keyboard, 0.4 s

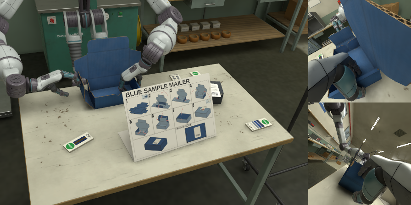R -335 933 1237, 64 72 28, 66 -70 28, 59, tips 21 19 153, 30 98 155, 6 98 155. L -43 991 1344, 7 99 14, 92 -12 38, 44, tips 21 -25 153, 30 -90 154, 6 -90 154. Base. Camera 1019, 5 62 78, 100 -8 0

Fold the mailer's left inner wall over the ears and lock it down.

R> d74 f2 w28 i1 l2 x2 thumb 0 2 0 index 0 -2 0 middle 0 -1 0 L> z2 thumb -1 -1 -1 index 0 1 0 middle 1 9 -2
